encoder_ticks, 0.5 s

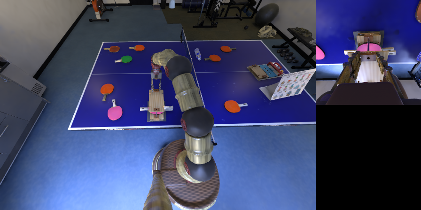R joints -13 41 23 62 6 71 11, 665 174 249, -29 3 -96, -2 -100 -2, 49. Torso joints 324. Base. Head -3 60. Camera 48 191 1038, 49 -3 -87, -5 -100 0
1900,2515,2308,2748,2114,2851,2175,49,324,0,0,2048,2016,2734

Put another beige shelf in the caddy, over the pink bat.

1901,2523,2311,2746,2115,2845,2173,40,324,0,0,2048,2015,2734
